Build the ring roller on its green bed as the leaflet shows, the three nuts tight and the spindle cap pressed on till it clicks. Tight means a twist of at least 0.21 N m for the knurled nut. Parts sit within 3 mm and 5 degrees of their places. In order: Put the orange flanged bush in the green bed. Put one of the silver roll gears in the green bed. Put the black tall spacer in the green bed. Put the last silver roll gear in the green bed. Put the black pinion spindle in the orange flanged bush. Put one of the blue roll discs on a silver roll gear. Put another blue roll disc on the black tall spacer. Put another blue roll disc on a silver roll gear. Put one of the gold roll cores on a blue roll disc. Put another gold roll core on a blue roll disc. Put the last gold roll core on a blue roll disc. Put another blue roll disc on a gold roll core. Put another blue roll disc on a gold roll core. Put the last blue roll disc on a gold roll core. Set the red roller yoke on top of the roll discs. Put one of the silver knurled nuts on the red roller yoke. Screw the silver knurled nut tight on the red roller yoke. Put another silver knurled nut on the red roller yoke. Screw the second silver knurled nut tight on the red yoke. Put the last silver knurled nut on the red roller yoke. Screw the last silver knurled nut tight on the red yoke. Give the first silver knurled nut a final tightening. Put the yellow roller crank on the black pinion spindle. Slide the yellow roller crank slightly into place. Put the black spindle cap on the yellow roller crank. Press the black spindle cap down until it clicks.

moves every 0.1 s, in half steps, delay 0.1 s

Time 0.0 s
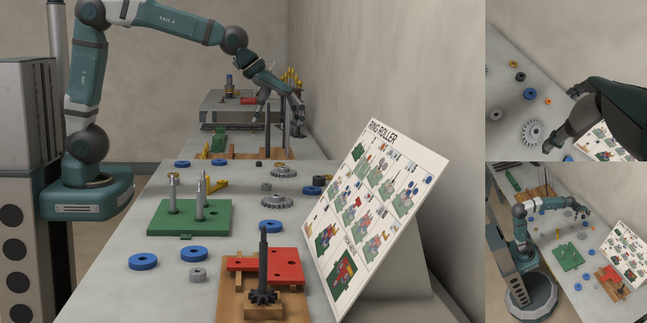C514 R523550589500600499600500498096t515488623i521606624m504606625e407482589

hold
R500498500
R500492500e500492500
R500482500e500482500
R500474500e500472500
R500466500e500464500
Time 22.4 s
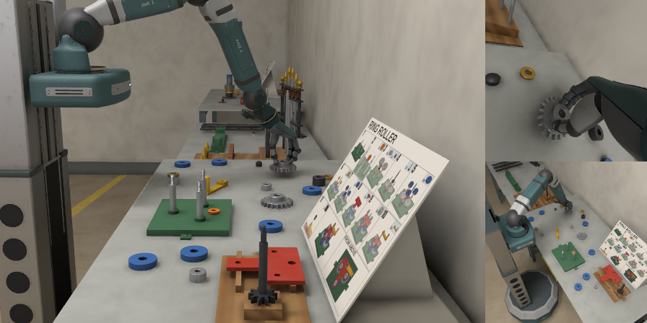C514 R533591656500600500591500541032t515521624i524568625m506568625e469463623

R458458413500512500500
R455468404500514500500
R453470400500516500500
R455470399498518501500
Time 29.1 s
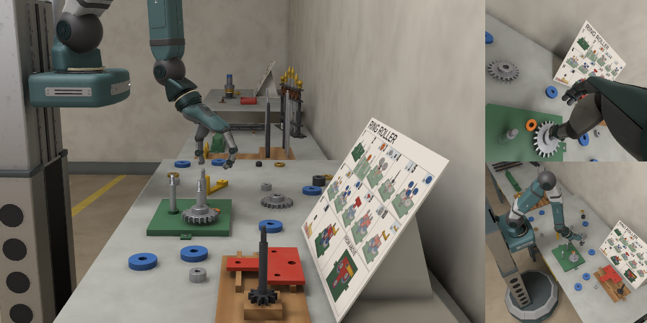C514 R486568549499600500590500456056t516511624i524583626m506582625e446428565

R577522587502472499500
R578522589502472499500
R578522589502474499500
R575522588502476499500
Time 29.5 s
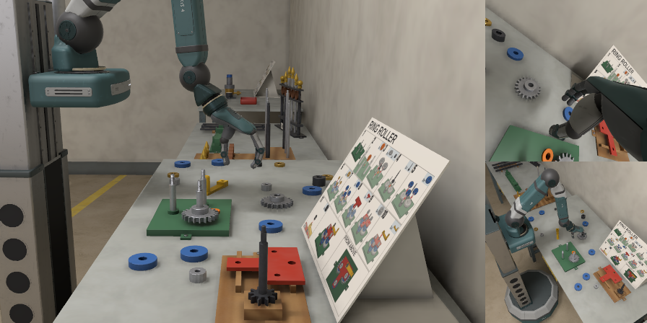C514 R501572566499600500597501475056t516511624i524583626m506582625e455433574

R577520587502476499500
R577520587500478500500
R575522588500478500500
R574522586501480497500
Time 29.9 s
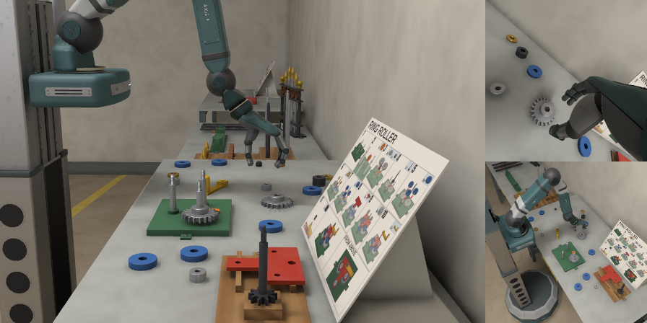C514 R517576583499600500600501492056t516511624i524583626m506582625e463439584

R574520586501482497500
R574520586502484499500
R574520586502484499500
R574520586501484497500
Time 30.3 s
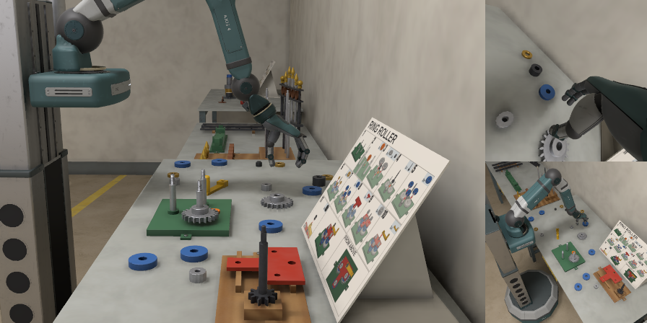C514 R532580600499600500600501505056t516511624i524583626m506582625e469447593

R575520584501486497500
R574520582500486500500
R568518576500488500500
R559516570502490499500
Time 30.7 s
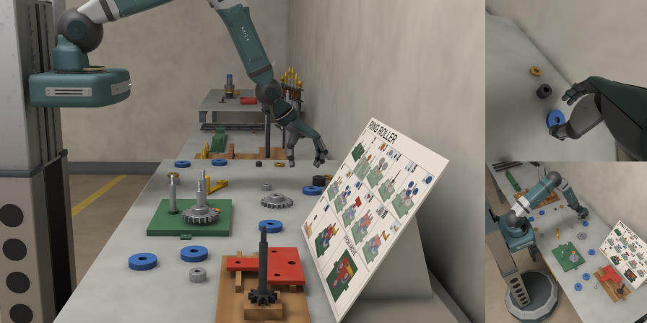C514 R549585619499600499599501517056t516511624i524583626m506582625e474460603

R547512556501492497500
R536510542
R519506524
R508502509
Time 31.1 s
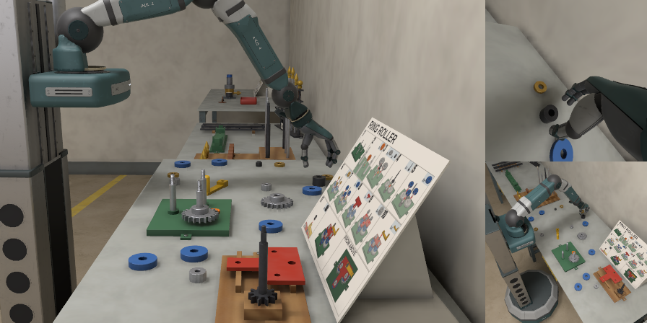C514 R558588629500600500598500522056t516511624i524583626m506582625e476467607

R501498502
R500498500500500500500
hold
hold
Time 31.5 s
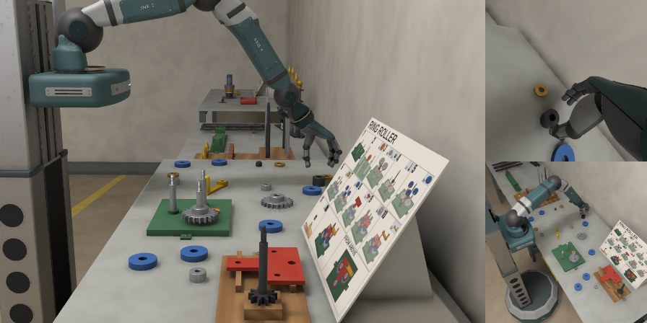C514 R559588630500600500598500522056t516511624i524583626m506582625e476468608

R500516500
R503532501
R503544501
R503542501
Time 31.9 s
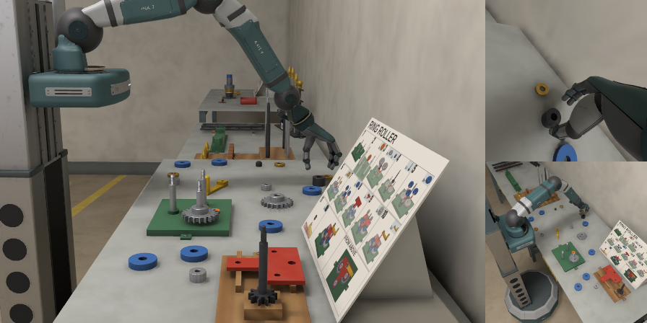C514 R559591630500600500598500522056t516511624i524583626m506582625e477470608

R499534498
R499522498
R500512500
R500504500
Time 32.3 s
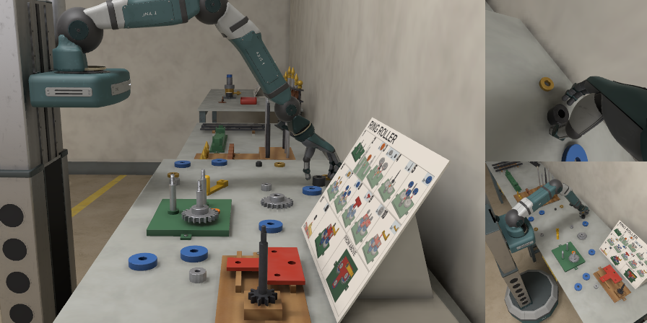C514 R559598630500600500598500522056t516511624i524583626m506582625e478476608

hold
hold
Rt500505500i500495500m500495500
hold
Ri500495500m500495500
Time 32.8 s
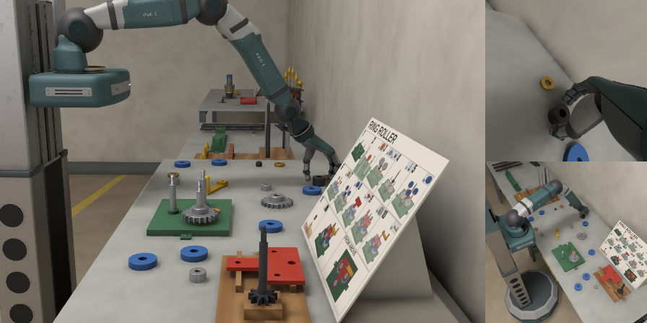C514 R559598630500600500598500522054t516512624i524582626m506582625e478477608

Rt499504500i500495500m500495500
Rt499504500i500495500m500495500
Ri500495500m500495500
Rt500504500i500495500m500495500
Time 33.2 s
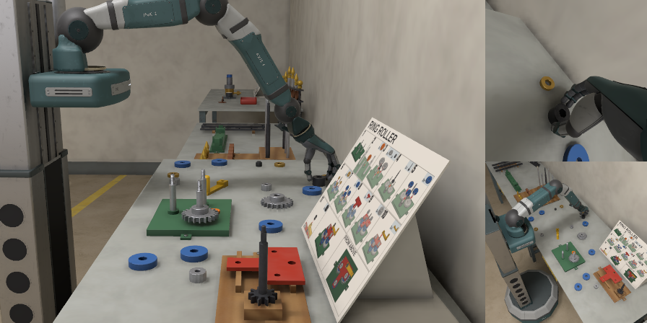C514 R559598630500600500598500522042t515518624i524575626m506575625e478477608

Rt500504500i500495500m500495500
Rt500499500i500494500m500495500
Ri500497500m500501500
Rt501508499i500497499m500497499
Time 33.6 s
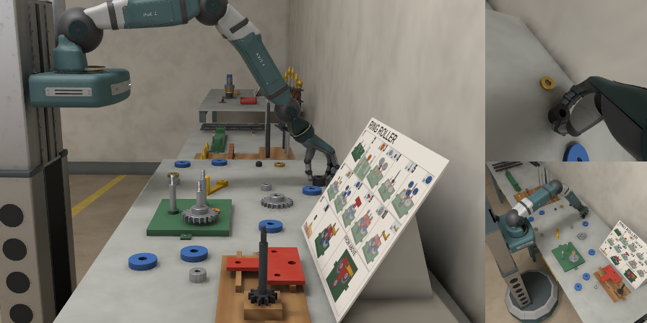C514 R559598630500600500598500522035t515519625i524570626m506570626e478477608

Rt502518497i499495498m500495498
R499496498t502520496i499494498m500492497
R497476495t501514497m500494498
R490452487t501514497i499492498m500493498
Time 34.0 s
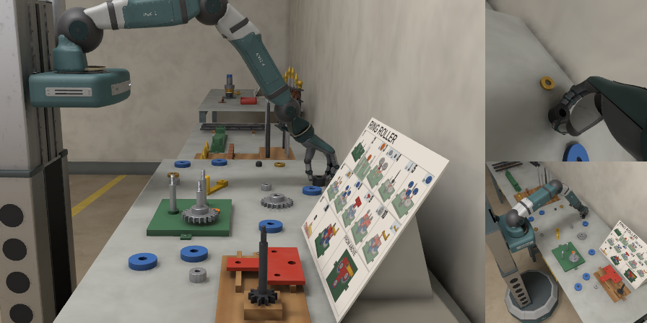C514 R559598630500600500598500522033t515522624i524569625m506570625e478477608

R472440468500504500500t501516496i499491498m500492497
R454444446500508500500t501518496i499490498m500491497
R440456429500512500500t501520495m499490497
R431468422500512500500i498490498
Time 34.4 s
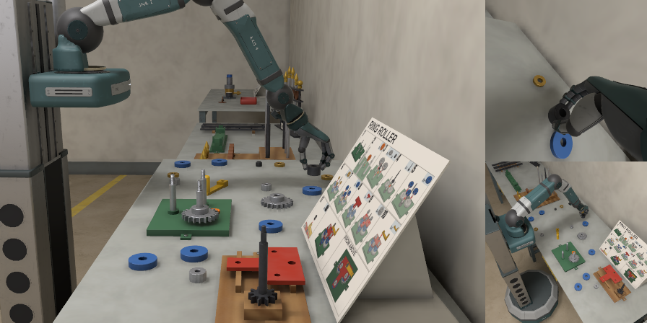C514 R552587622500600500598500518032t515522624i524569625m507569625e476464605

R428474417500514500500
R427476415499514503500
R427476415499516503500
R427476415498516501500
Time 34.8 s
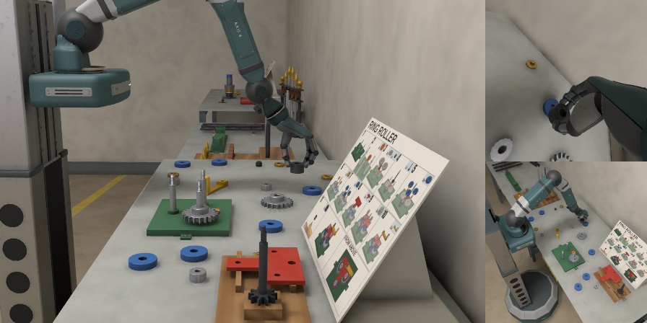C514 R538582606500600500600500508032t515522624i524569626m506569625e471452597

R429476414500518500500
R428474413498518501500
R428474413499520503500
R429476414499520503500
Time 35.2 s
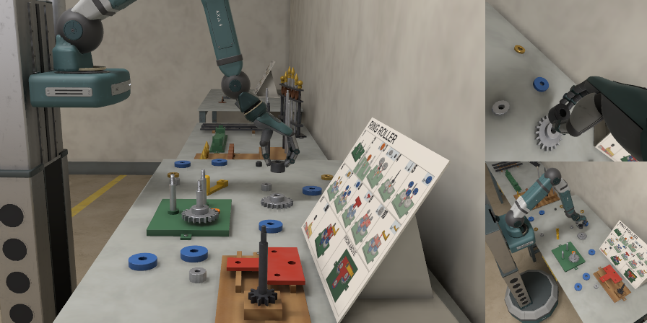C514 R523577589501600500600499496032t515522624i524569626m506569625e465442588

R429476414500522500500
R428476413500522500500
R427476411498524501500
R428476413498524501500
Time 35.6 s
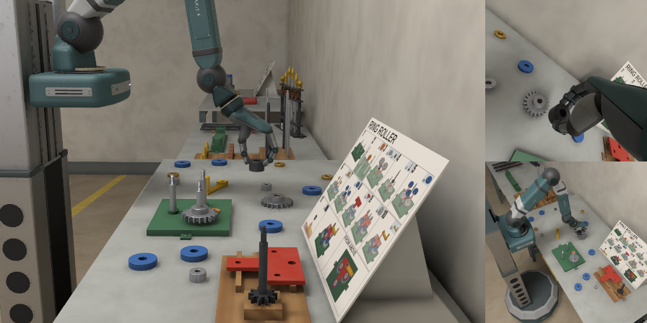C514 R508572572501600500598500480032t515522624i524569626m506569625e458435579

R428476413498526501500
R427474411500528500500
R427476411501530502500
R427476411501530502500
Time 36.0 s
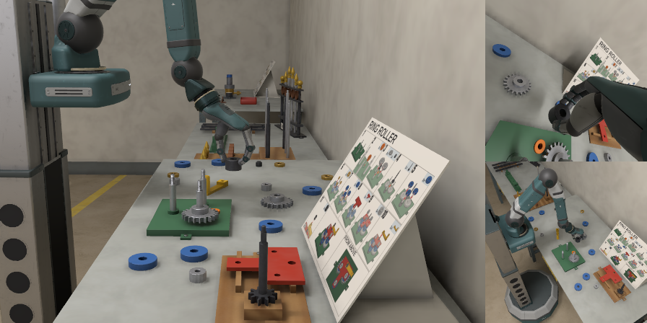C514 R493567555501600500592499462032t515522624i524569626m506569625e450429570

R427480411498530501500
R424484410498532501500
R425490407498534501500
R426492406498534501500
